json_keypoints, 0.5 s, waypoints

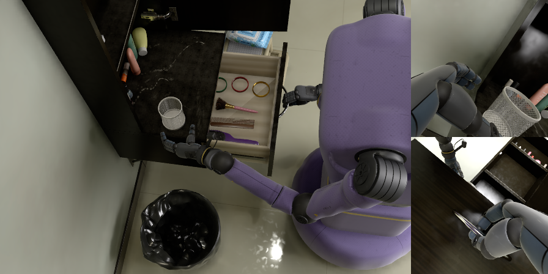R 360 -181 126, 74 15 -65, 64 13 76, 0, tips 18 40 103, 26 45 105, 7 45 105. L 705 66 295, 45 -83 -34, -88 -48 0, 83, tips 17 11 104, 26 -92 107, 7 -92 107. Camera 385 717 1755, 14 -40 -91, -98 -17 -8
{"right": {"points": [270.7, -198.4, 203.9, 353.7, -182.3, 118.1, 366.5, -179.6, 133.3], "thumb": [17.6, 39.5, 103.0], "index": [26.3, 45.0, 105.2], "middle": [7.2, 45.0, 105.1]}, "left": {"points": [650.7, 165.3, 335.2, 659.4, 41.5, 294.8, 749.6, 90.3, 294.9], "thumb": [16.8, 10.8, 104.2], "index": [26.3, -91.8, 106.5], "middle": [7.2, -91.8, 106.5]}}

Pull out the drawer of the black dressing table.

{"right": {"points": [246.6, -198.8, 207.3, 329.7, -182.6, 121.7, 342.7, -179.7, 137.2], "thumb": [18.6, 47.5, 100.0], "index": [26.3, 38.7, 102.1], "middle": [7.2, 41.7, 104.1]}, "left": {"points": [650.7, 165.4, 335.2, 659.4, 41.6, 294.8, 749.6, 90.5, 294.8]}}
